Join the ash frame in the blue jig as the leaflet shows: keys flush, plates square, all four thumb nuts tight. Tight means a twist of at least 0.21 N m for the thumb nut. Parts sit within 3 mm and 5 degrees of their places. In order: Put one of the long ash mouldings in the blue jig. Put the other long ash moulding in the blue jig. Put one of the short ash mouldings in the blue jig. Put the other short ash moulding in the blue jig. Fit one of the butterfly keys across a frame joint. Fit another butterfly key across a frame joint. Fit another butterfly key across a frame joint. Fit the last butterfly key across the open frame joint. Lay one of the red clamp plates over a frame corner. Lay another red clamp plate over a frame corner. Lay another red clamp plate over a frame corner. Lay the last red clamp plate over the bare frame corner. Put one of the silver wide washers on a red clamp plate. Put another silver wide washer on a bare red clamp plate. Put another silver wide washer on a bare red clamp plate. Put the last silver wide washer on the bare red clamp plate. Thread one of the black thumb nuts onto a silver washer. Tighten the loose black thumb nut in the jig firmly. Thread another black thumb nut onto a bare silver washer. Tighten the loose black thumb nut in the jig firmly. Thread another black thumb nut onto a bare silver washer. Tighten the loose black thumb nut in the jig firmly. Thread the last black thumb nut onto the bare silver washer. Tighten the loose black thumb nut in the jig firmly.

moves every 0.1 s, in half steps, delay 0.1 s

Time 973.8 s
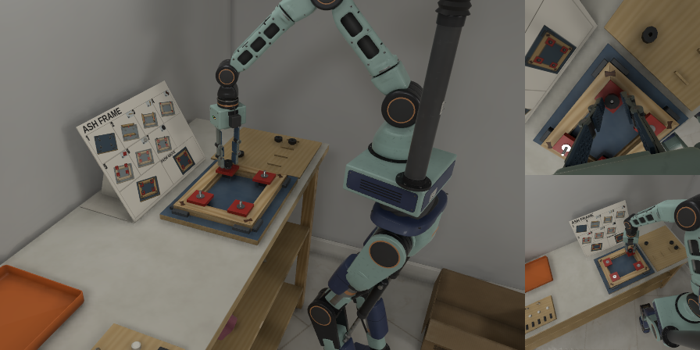C530 R478672573500600499569501572038e544543571

R500500500500478500500
hold
hold
R500500500500546500487
R500500500500592500500
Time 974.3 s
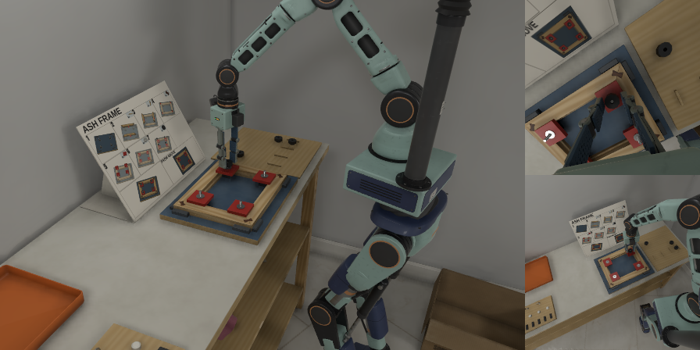C530 R478672574500600499572500569037e544543570

R499500498500608500500
R501500502500608500500
R501500502500608500500e492498460
R500498500500610500500
R500498500500608500500
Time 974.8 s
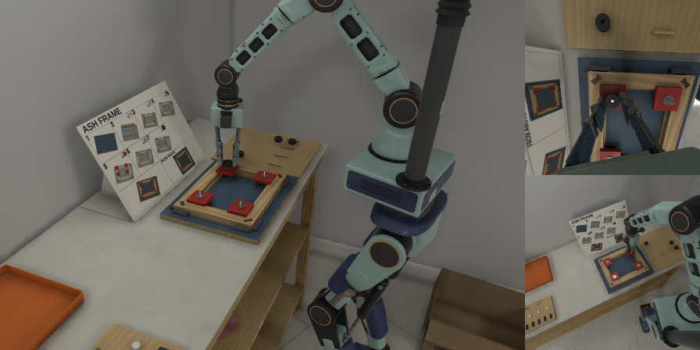C530 R478672573500600499596500473031e542543561

R500498500500606500500
R500498500500608500500
R500498500500608500500
R500498500500608500500e490504461
R500498500500608500500
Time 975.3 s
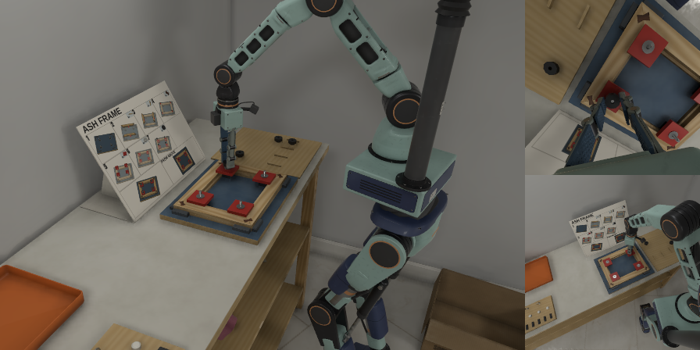C530 R478672573500600499526499403031e540543552

R500498500499606498500
R500498500499608498500
R499498498500610500500
R501498497500608500500
R499498498500608500500e491512458
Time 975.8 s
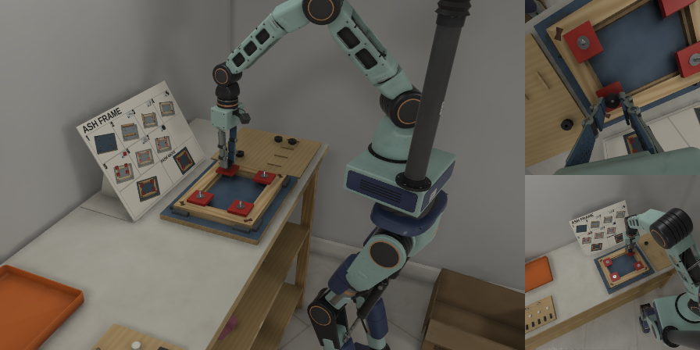C530 R478673574500600499431500428031e537545543

R499498498500610500500
R499498498500606500500
R499498498500606500500
R498498496500606500500
R498498496500608500500e491518458
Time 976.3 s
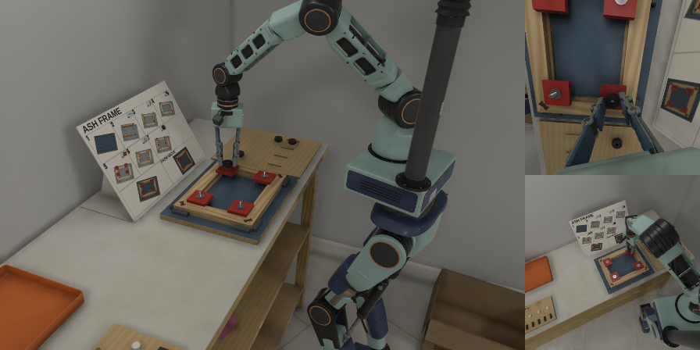C530 R478673574500600499403500523031e535549533

R498496496500608500500
R499498498500606500500
R502498499500606500500
R502498499500594500509
R504498498500512500500e499504492
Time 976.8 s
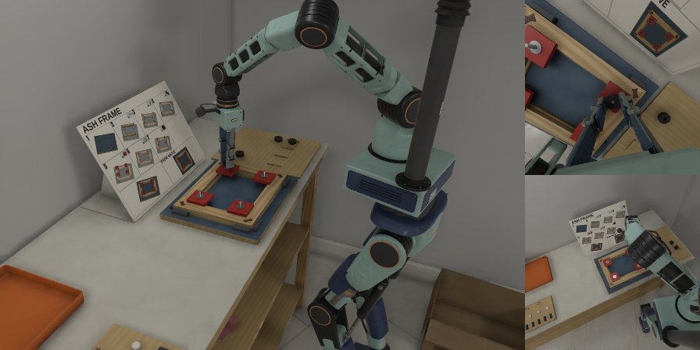C530 R478672574500600499466500594031e533555523

R504500498500426500500
R501502502500390500500
R502502504502384499500
R501500502502382499500
R500500500500382500500
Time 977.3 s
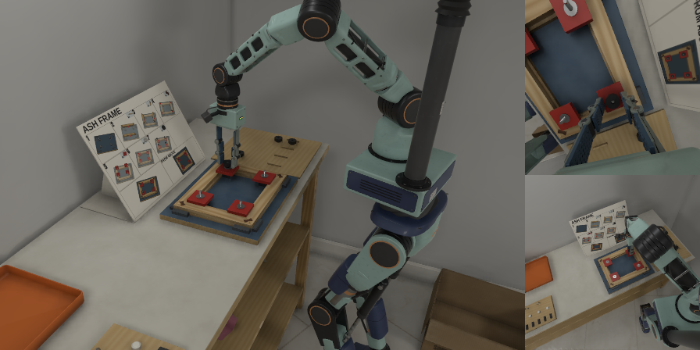C530 R478673573501600500404501529038e535550532

R498500501500382500500e510482535
R501500502500384500500
R500500500500382500500
R501500502500384500500
R500500500500384500500
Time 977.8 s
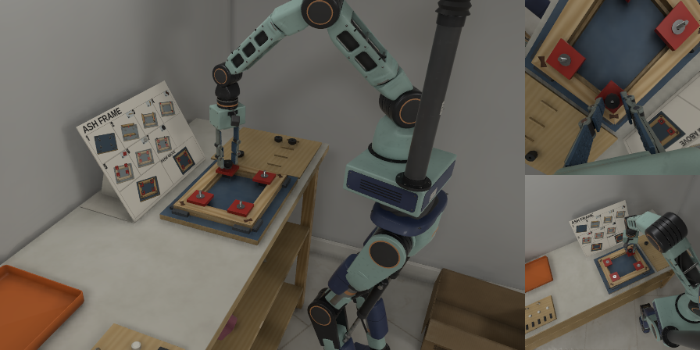C530 R478673573500600500432500427038e537545542

R502500499500382500500e509492533
R501500502500384500500
R500498500500386500500
R501498502500386500500
R501502502500384500500
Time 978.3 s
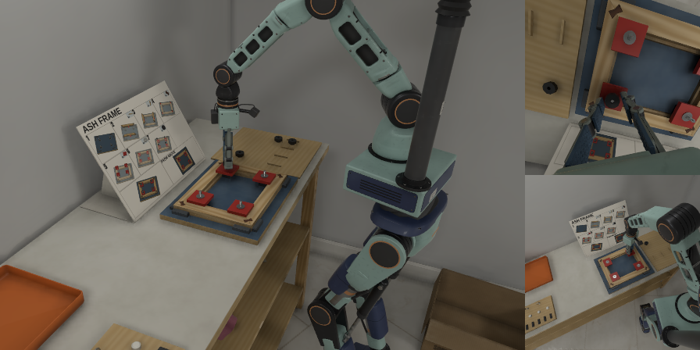C530 R478672573500600500536500407038e540543553

R500502500500382500500
R500500500500384500500
R500500500500382500500e506500530
R500500500500384500500
R500500500502384499500
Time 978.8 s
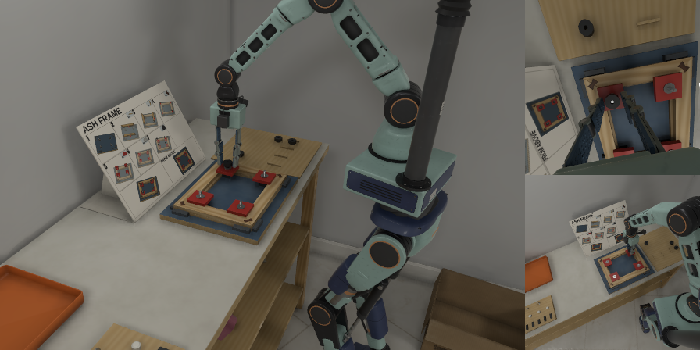C530 R478672573500600499600500493038e542543562

R501500502502384499500
R500500500499384498500
R500502500499392498500
R501502502500434500500
R502500499498476501500
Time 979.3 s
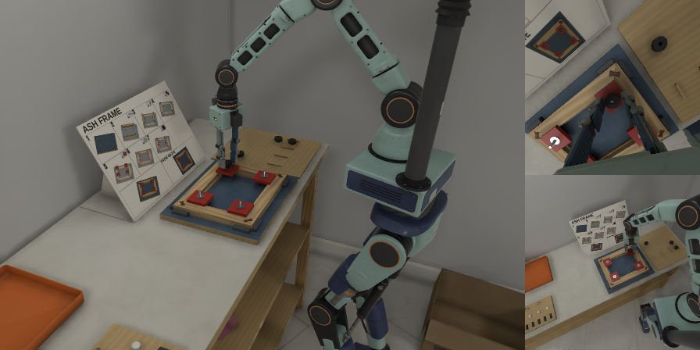C530 R478673574500600500563500577038e544544571

hold
R500500500500502500500
hold
hold
R500500500500546500487
